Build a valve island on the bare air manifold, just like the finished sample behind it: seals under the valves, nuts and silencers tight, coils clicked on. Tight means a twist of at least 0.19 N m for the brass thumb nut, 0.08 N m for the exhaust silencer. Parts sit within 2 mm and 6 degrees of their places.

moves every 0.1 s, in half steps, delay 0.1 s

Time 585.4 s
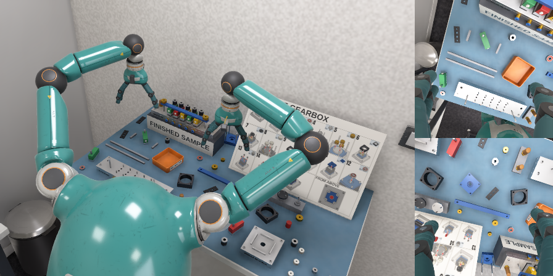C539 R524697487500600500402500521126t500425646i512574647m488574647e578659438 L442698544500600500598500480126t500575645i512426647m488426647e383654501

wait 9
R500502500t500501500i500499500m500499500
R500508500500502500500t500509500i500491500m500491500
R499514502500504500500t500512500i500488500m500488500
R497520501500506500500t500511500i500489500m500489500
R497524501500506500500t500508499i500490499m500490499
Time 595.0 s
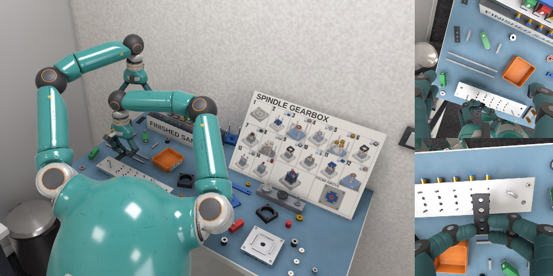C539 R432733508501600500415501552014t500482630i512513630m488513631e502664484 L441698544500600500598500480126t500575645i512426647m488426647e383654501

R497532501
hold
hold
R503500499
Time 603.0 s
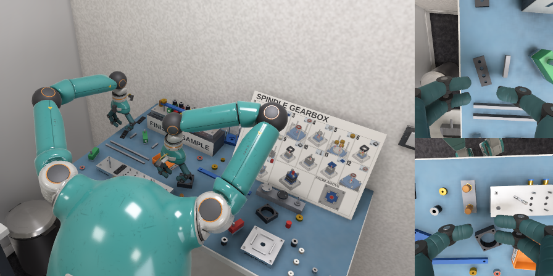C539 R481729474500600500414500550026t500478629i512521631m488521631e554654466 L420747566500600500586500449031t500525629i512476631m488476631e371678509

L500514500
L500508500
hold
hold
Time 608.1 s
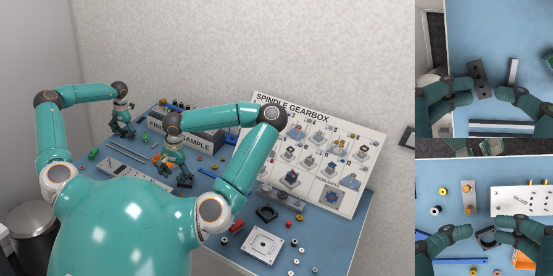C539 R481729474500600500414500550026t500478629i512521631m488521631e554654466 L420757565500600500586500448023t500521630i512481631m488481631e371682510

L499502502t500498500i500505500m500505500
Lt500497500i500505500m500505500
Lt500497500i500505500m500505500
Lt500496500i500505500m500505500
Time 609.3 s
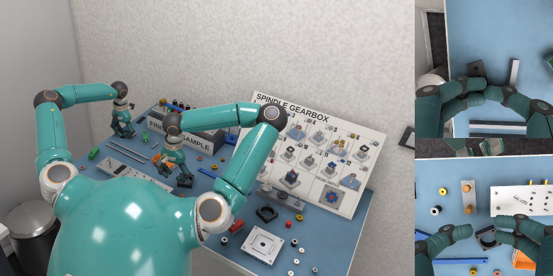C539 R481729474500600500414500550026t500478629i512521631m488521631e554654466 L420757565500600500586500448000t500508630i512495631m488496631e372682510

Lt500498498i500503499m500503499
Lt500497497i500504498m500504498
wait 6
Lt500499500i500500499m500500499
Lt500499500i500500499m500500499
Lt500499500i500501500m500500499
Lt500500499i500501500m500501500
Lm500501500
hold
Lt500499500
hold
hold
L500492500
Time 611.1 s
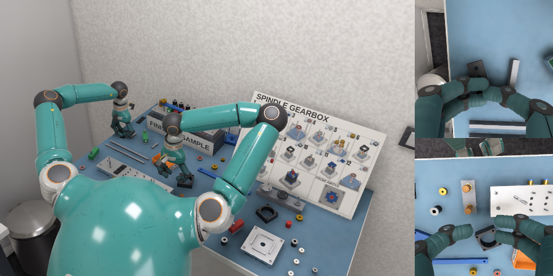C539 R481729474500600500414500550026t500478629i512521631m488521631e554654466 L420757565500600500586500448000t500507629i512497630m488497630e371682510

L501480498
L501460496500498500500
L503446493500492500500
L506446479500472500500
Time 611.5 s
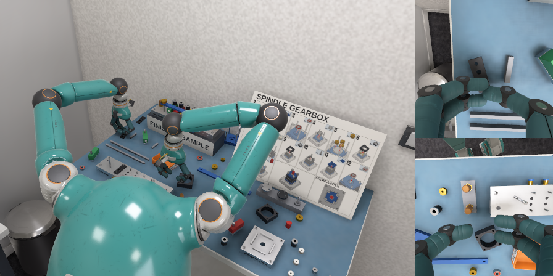C539 R481729475500600500414500550026t500478629i512521631m488521631e554654466 L420749564500600500587500451000t500507629i512497630m488497630e371679509

L511458461500450500500
L515472448500432500500
L516478439500422500500e484470481
L516480438498420499500e487468480
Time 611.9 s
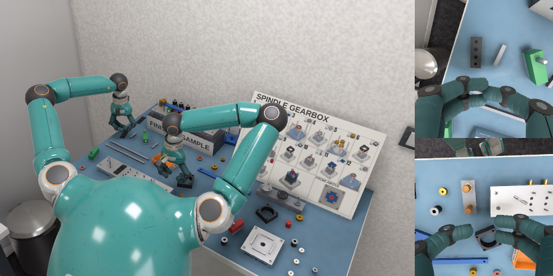C539 R481729474500600500414500550026t500478629i512521631m488521631e554654466 L423743555500600501599500487000t500507629i512497630m488497630e368674506

L516482438498420499500e489470480
L515486446498430499500
L513490456498442499500
L512496460500444500500
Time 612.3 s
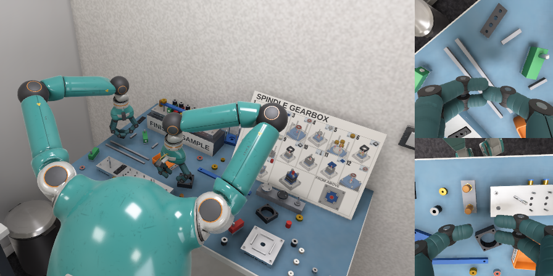C539 R481729474500600500414500550026t500478629i512521631m488521631e554654466 L427739542500600501589500545000t500507629i512497630m488497630e365667502

L511498457500442500500
L514500450498434499500e498482488
L515500441498424499500e501478487
L516500438500418500500e501478487
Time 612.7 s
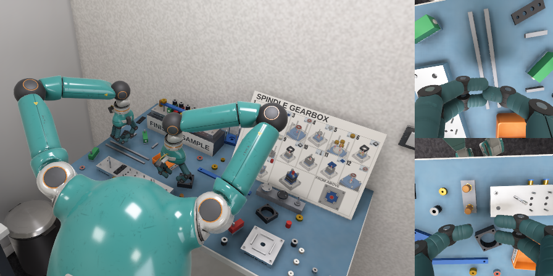C539 R481729474500600500414500550026t500478629i512521631m488521631e554654466 L429739533500600501563500577000t500507629i512497630m488497630e364665500

L516502438500418500500e503478488
L518504438498418499500e506478490
L518502438498420499500e504490495
L517502436498418499500e503494497
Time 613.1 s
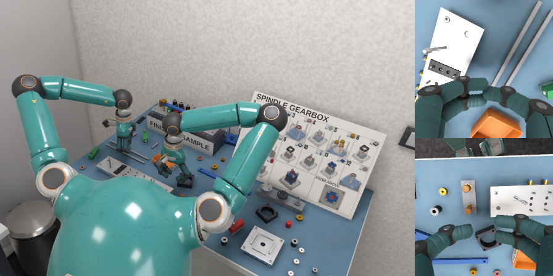C539 R481729474500600500414500550026t500478629i512521631m488521631e554654466 L433739519500600501508499600000t500507629i512497630m488497630e365660497

L516502438500418500500e502498501
L516504444500424500500e506498502
L513510451498434499500
L510524463498450499500
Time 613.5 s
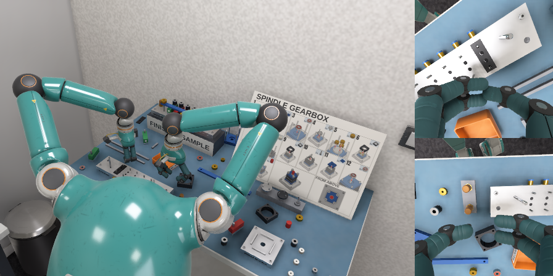C539 R481729474500600500414500550026t500478629i512521631m488521631e554655466 L437740505499600500448499586000t500507629i512497630m488497630e366659497

L507534477500468500500
L503526488500482500500
hold
hold
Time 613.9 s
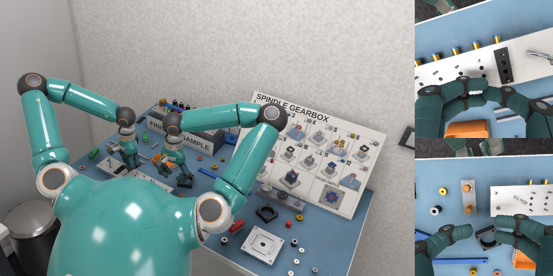C539 R481729475500600500414500550026t500478629i512521631m488521631e554655466 L438745502499600501435499576000t500507629i512497630m488497630e369659498

hold
L495492524500522500500t500501500i500499500m500499500
L488484551500546500500t500508501i500491501m500491501
L482480571498562499500t500515501i500487500m500487500
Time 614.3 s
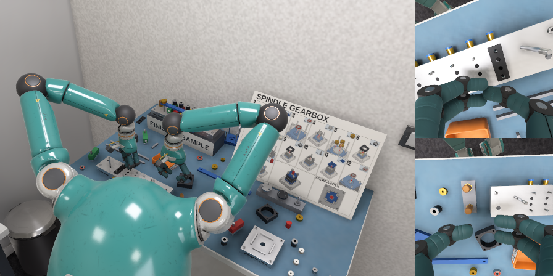C539 R481729474500600500414500550026t500478629i512521631m488521631e554655466 L436743507499600500449499586000t500509629i512495630m488495630e366660498

L482480577500570500500t500516501i500482500m500482500
L482482583500574500500t500511501i500486500m500486500e490514504
L481484585500576500500e497514507
L479490584502576501500e500518511
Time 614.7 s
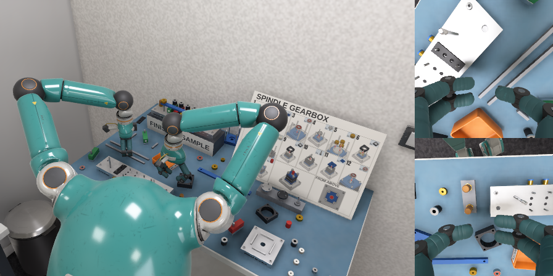C539 R481729474500600500414500550026t500478629i512521631m488521631e554654466 L432739525500600499499501600029t500524630i512478630m488478630e364664500

L480494582502576501500t500501499e504518512
L481498581502576501500t500500499
L480502582502576501500
L481508585500576500500
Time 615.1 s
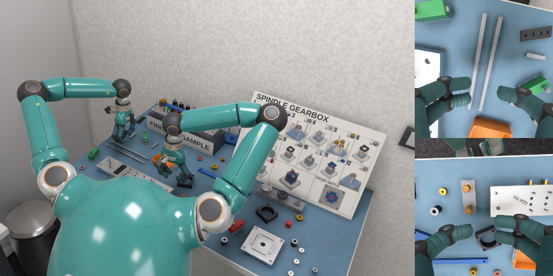C539 R481729474500600500414500550026t500478629i512521631m488521631e554654466 L428739540500600500547500588031t500525630i512477631m488477630e365668502

L482512583500576500500
L480518582502576501500
L481522581503574499500e528526522
L483524575503568499500
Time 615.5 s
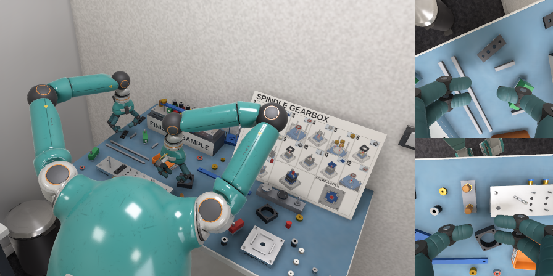C539 R481729474500600500414500550026t500478629i512521631m488521631e554654466 L424742558500600499587501550031t500525629i512477631m488477630e369674507

L485526565502560501500
L488534545502542501500
L494540526502524501500
L497526512502512501500
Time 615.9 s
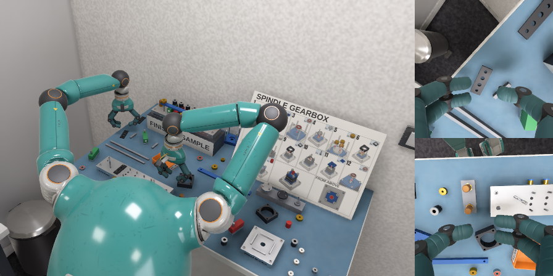C539 R481729475500600500414500550026t500478629i512521631m488521631e554655466 L421750571500600499599500513031t500525629i512477631m488477630e376682512

hold
hold
hold
L500516500501498498500
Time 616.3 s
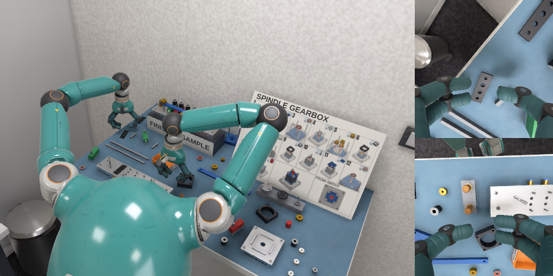C539 R481729474500600500414500550026t500478629i512521631m488521631e554655466 L421751571500600500599500511031t500525629i512477631m488477630e376683512

L500530500
L499536497
L501532498
L500520500
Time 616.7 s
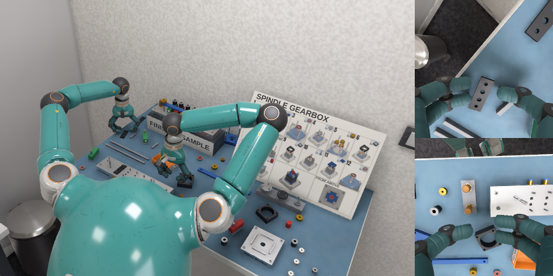C539 R481729474500600500414500550026t500478629i512521631m488521631e554655466 L421758571500600500599500512031t500525629i512477631m488477630e376686513

hold
L500502500
hold
Lt500495500i500504500m500504500
hold
Lt500495500i500505500m500504500
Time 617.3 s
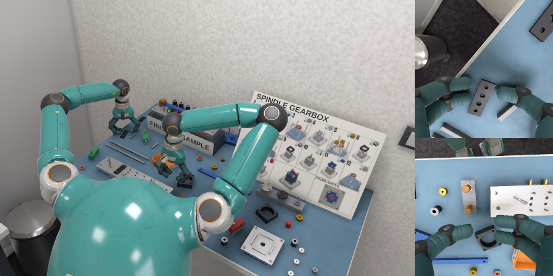C539 R481729474500600500414500550026t500478629i512521631m488521631e554655466 L421758571500600500599500512027t500523629i512478630m488478630e376686513

Lt500497500i500505500m500504500
Lm500504500
Lt500498500i500504500m500504500
Lt500497500i500504500m500499500
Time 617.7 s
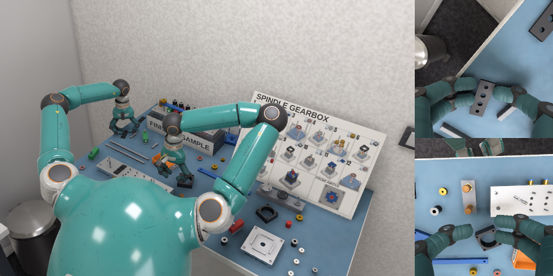C539 R481729474500600500414500550026t500478629i512521631m488521631e554655466 L421758571500600500599500512020t500519629i512483630m488482630e376686513

Lt500501500i500504500
Li500504501
Li500502500
Lt500498499i500500499m500501500
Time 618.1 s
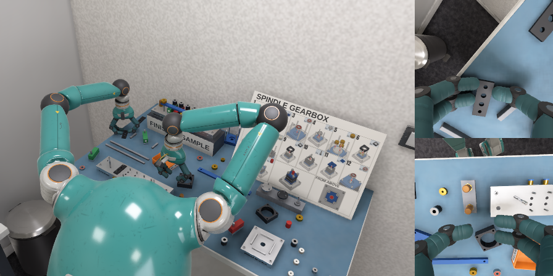C539 R481729474500600500414500550026t500478629i512521631m488521631e554655466 L421758571500600500599500512018t500519629i512487630m488482630e376686513

Lt500496499i500501499m500503500
hold
Li500502499
Lt500496499i500504499m500502499
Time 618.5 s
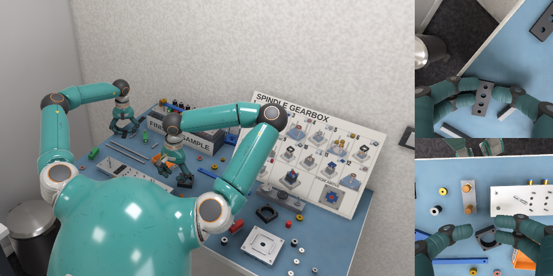C539 R481729474500600500414500550026t500478629i512521631m488521631e554655466 L421758571500600500599500512016t500518629i512487630m488483630e376686513

Lm500503499
Lt500495498
hold
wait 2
L500494500
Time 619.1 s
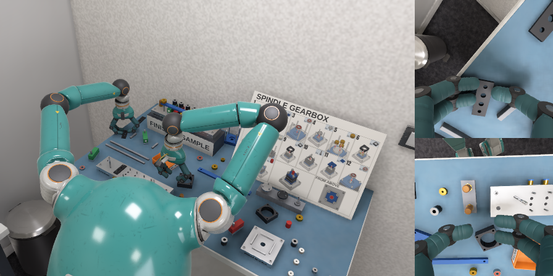C539 R481729474500600500414500550026t500478629i512521631m488521631e554655466 L421758571500600500599500512016t500518629i512487630m488483630e376686513

L500484500
L500466500i500506497m500503499
L500450494
L507446473500506500500
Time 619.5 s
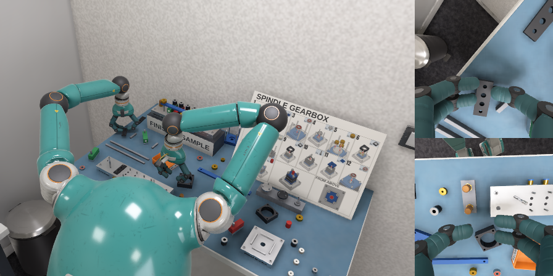C539 R481729475500600500414500550026t500478629i512521631m488521631e554655466 L421751571500600500599500512015t500517629i512486631m488484630e375683512

L513450447500512500500e474460479
L518454417500518500500
L525458396500522500500
L527468384497524501500
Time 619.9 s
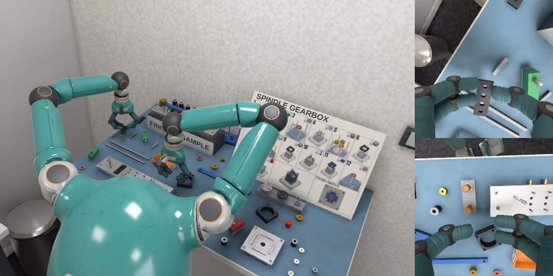C539 R481729474500600500414500550026t500478629i512521631m488521631e554654466 L425741554500600501600500499015t500517629i512486631m488484630e367675506

L528476382497524501500
L529484380497524501500e475480477
L526488381497526501500e484478481
L528490382498526499500e491478484
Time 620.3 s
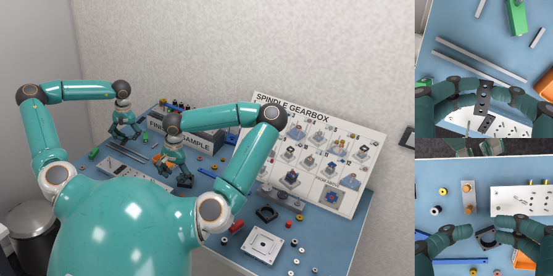C539 R481729474500600500414500550026t500478629i512521631m488521631e554654466 L430737532500600501599500484015t500517629i512486631m488484630e362672502

L527494390498524499500
L521502411497518501500
L515506437497514501500
L513516451498510499500
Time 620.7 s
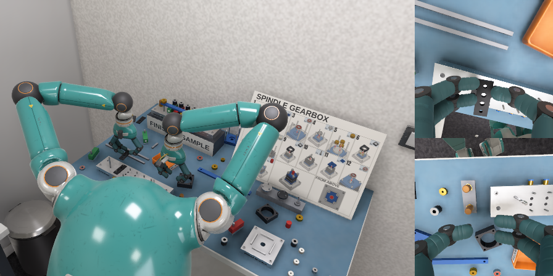C539 R481729474500600500414500550026t500478629i512521631m488521631e554654466 L435737509499600501594501467015t500517629i512486631m488484630e362668500

L511526457498510499500
L507540473
L503548486
L501534496
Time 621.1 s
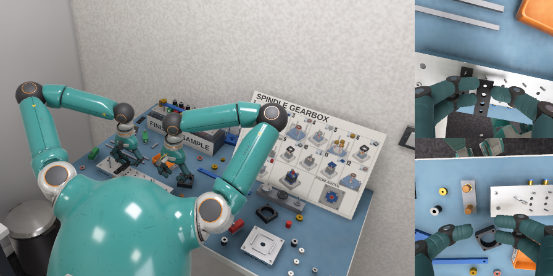C539 R481729474500600500414500550026t500478629i512521631m488521631e554654466 L437745503500600500593500463015t500517630i512486631m488484630e364670503

hold
hold
hold
L500502500500504500500e501494498
L500508500500512500500
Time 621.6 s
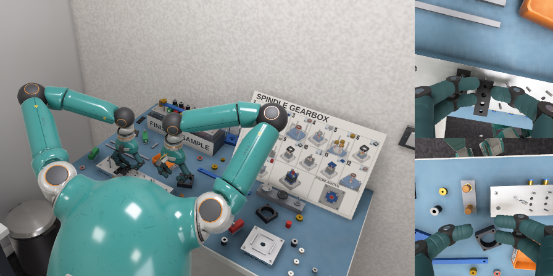C539 R481729474500600500414500550026t500478629i512521631m488521631e554654466 L437746503500600500593500463015t500517630i512486631m488484630e364670503

L501510498500514500500
L501510498500508500500
L502510501
L500510500
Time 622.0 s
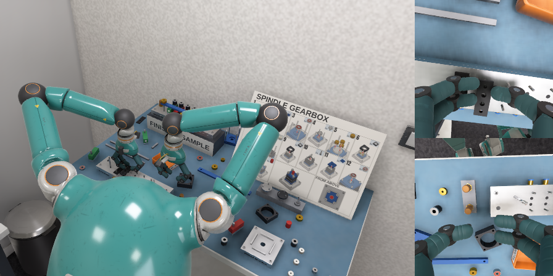C539 R481729474500600500414500550026t500478629i512521631m488521631e554654466 L437748503500600500590500456015t500517630i512486631m488484630e365671504

L500510500
L500510500
L500500500
hold
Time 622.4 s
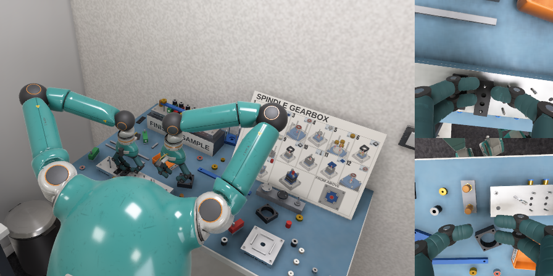C539 R481729474500600500414500550026t500478629i512521631m488521631e554654466 L437749503500600500590500456015t500517629i512486631m488484630e365672504

hold
hold
hold
hold
L500490500
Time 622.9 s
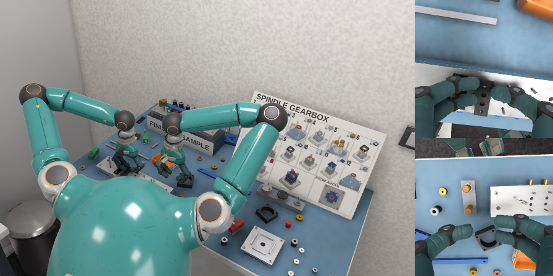C539 R481729474500600500414500550026t500478629i512521631m488521631e554654466 L437749503500600500590500456015t500517629i512486631m488484630e365672504

L500480500
L500484500
L500494500
Lm500501500
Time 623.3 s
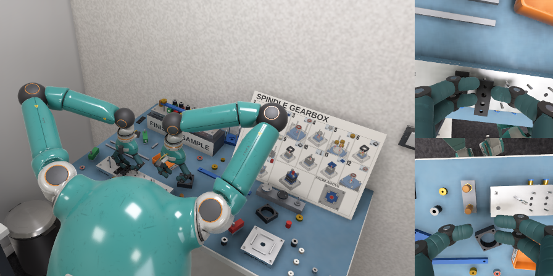C539 R481729474500600500414500550026t500478629i512521631m488521631e554654466 L437746503500600500590500456015t500517629i512486631m488484630e364671503

hold
hold
L500504500500502500500
L500508500
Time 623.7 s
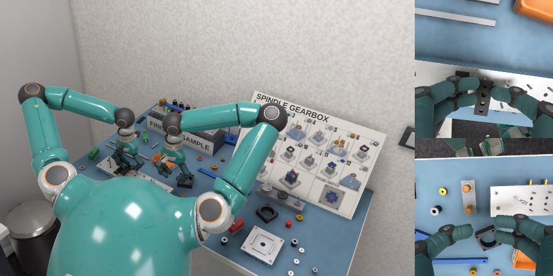C539 R481729474500600500414500550026t500478629i512521631m488521631e554654466 L437746503500600500590500456015t500517629i512486631m488484630e364671503

L500510500500502500500
L500510500
L500510500
L500510500
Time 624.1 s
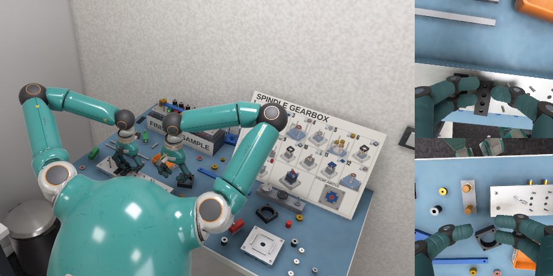C539 R481729474500600500414500550026t500478629i512521631m488521631e554654466 L437749503500600500589500455015t500517629i512486631m488484630e365672504

L500510500
L500510500
L500500500
hold
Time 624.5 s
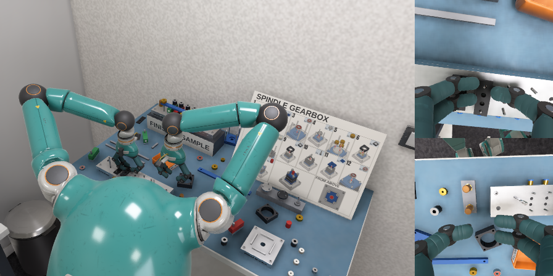C539 R481729474500600500414500550026t500478629i512521631m488521631e554654466 L437749503500600500589500455015t500517629i512486631m488484630e365672504

hold
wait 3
Lt500498499i500504498
Lt500499500i500501500m500501500
Lt500502500i500498500m500498500
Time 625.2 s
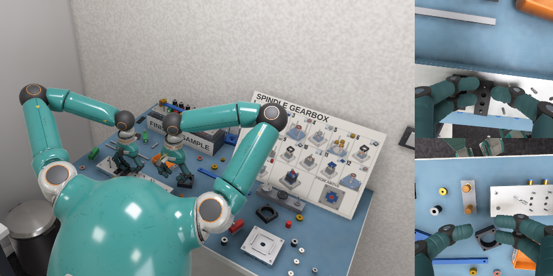C539 R481729474500600500414500550026t500478629i512521631m488521631e554654466 L437749503500600500589500455015t500517629i512486631m488484630e365672504

Lt500503500i500497500m500497500
Lt500505500i500495500m500495500
Lt500505500i500495500
Lt500505500i500496500
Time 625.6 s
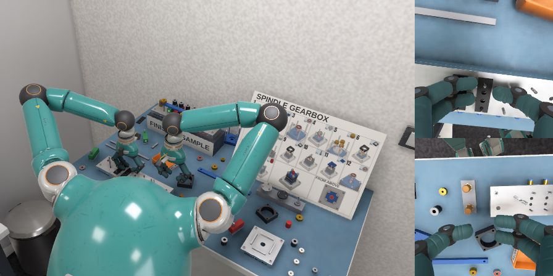C539 R481729474500600500414500550026t500478629i512521631m488521631e554654466 L437749503500600500589500455022t500521629i512482631m488480631e365672504

Li500497500
Lt500503501
hold
L500484500t500503502i500498501
L500452500
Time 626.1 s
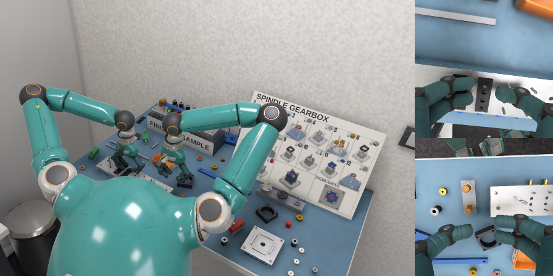C539 R481729474500600500414500550026t500478629i512521631m488521631e554654466 L437749503500600500589500455026t500523629i512480631m488479631e364672504

L499430504t500499501i500498500
L493426506i500499500
L482438519500500500500t500497500
L467458539i500501500e470494477
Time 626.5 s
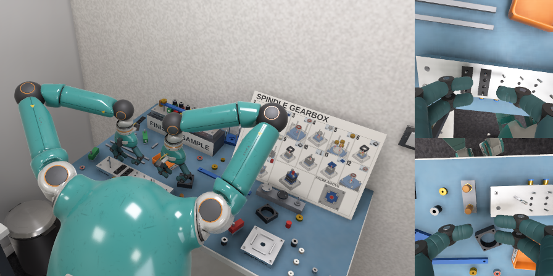C539 R481729474500600500414500550026t500478629i512521631m488521631e554654466 L436737504500600500589500455028t500524630i512478631m488479631e362668501

L450478560e462504476
L434488579e456514476
L423492590
L422494592
